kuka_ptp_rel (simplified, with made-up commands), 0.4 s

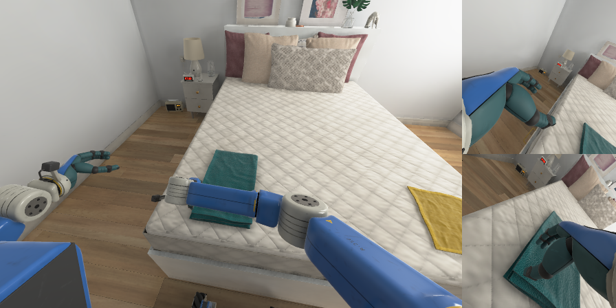R joints 63 -5 -73 72 21 -85 86, 502 219 78, 0 0 -100, 100 4 0, 59, tips 15 10 124, 21 84 125, 4 84 125. L joints -30 52 30 123 51 -34 85, 479 479 271, 74 -52 -43, -58 -82 0, 70, tips 15 -5 124, 21 -89 126, 4 -90 125. Torso joints 486. Base. Head 9 41. Camera 135 16 664, 74 11 -66, 15 -99 0

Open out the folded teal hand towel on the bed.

R: PTP_REL {A1 -0.01, A2 0.04, A3 -0.74, A4 -0.39, A5 0.18, A6 0.65, A7 0.49}
R: GRIP(59.8)
L: GRIP(69.9)
